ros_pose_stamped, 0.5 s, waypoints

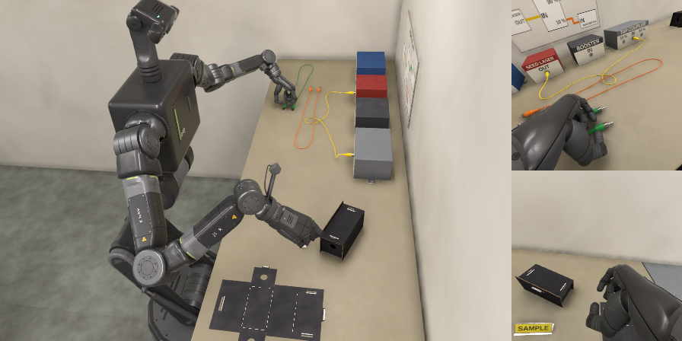R 469 -287 174, 15 40 -91, 94 -34 0, 12, tips 17 28 106, 18 66 107, 6 44 74, -10 40 66, -22 39 60. L 288 629 10, -5 -39 -92, -99 14 0, 9, tips 17 -30 106, 18 -64 108, 7 -43 73, -10 -41 65, -21 -39 59. Base. Camera 559 -1169 1112, -18 76 -63, 98 18 -7
right_pose: {position: {x: 0.4688, y: -0.2872, z: 0.1739}, orientation: {x: -0.800, y: -0.560, z: -0.177, w: 0.123}}
right_gripper: {position: 0.0118}
right_thumb: {thumb_x: 0.0174, thumb_y: 0.0280, thumb_z: 0.1061}
right_index: {index_x: 0.0176, index_y: 0.0659, index_z: 0.1074}
right_middle: {middle_x: 0.0060, middle_y: 0.0437, middle_z: 0.0743}
right_ring: {ring_x: -0.0099, ring_y: 0.0404, ring_z: 0.0659}
right_little: {little_x: -0.0215, little_y: 0.0391, little_z: 0.0595}
left_pose: {position: {x: 0.2882, y: 0.6295, z: 0.0098}, orientation: {x: 0.644, y: -0.738, z: 0.132, w: 0.150}}
left_gripper: {position: 0.0091}
left_thumb: {thumb_x: 0.0173, thumb_y: -0.0298, thumb_z: 0.1063}
left_index: {index_x: 0.0175, index_y: -0.0644, index_z: 0.1077}
left_middle: {middle_x: 0.0065, middle_y: -0.0433, middle_z: 0.0734}
left_ring: {ring_x: -0.0100, ring_y: -0.0406, ring_z: 0.0653}
left_little: {little_x: -0.0212, little_y: -0.0393, little_z: 0.0591}
base: {forward: 0.0000, left: 0.0000, turn_left: 0.000}

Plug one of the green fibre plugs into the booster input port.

right_pose: {position: {x: 0.4684, y: -0.2878, z: 0.1740}, orientation: {x: -0.800, y: -0.560, z: -0.177, w: 0.124}}
right_thumb: {thumb_x: 0.0173, thumb_y: 0.0279, thumb_z: 0.1062}
right_index: {index_x: 0.0177, index_y: 0.0658, index_z: 0.1073}
right_middle: {middle_x: 0.0060, middle_y: 0.0437, middle_z: 0.0744}
right_ring: {ring_x: -0.0099, ring_y: 0.0400, ring_z: 0.0659}
right_little: {little_x: -0.0206, little_y: 0.0390, little_z: 0.0592}
left_pose: {position: {x: 0.2884, y: 0.6238, z: -0.0071}, orientation: {x: 0.643, y: -0.740, z: 0.129, w: 0.151}}
left_gripper: {position: 0.0082}
left_thumb: {thumb_x: 0.0175, thumb_y: -0.0297, thumb_z: 0.1067}
left_index: {index_x: 0.0178, index_y: -0.0636, index_z: 0.1079}
left_middle: {middle_x: 0.0063, middle_y: -0.0432, middle_z: 0.0747}
left_ring: {ring_x: -0.0100, ring_y: -0.0401, ring_z: 0.0662}
left_little: {little_x: -0.0206, little_y: -0.0393, little_z: 0.0596}
base: {forward: -0.0001, left: 0.0000, turn_left: 0.000}
